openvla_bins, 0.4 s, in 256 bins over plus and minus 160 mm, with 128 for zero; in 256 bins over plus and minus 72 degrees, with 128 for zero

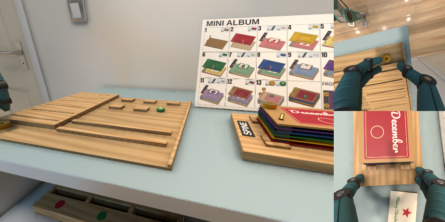R 354 37 252, -35 82 45, 26 -37 89, 114, tips 0 -66 146, 12 65 147, -12 65 146. L -366 -16 318, 0 93 38, -87 -18 46, 33, tips 0 25 145, 12 -24 147, -12 -24 146. Base. Head 30 21. Camera 1020, 0 -93 -36

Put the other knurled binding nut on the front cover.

128 128 128 128 128 128 226 128 128 128 128 128 128 128 128 128 130 134 130 128 128 128 66 128 128 128 128 128 128 128 128 128 128 128 128 128 128
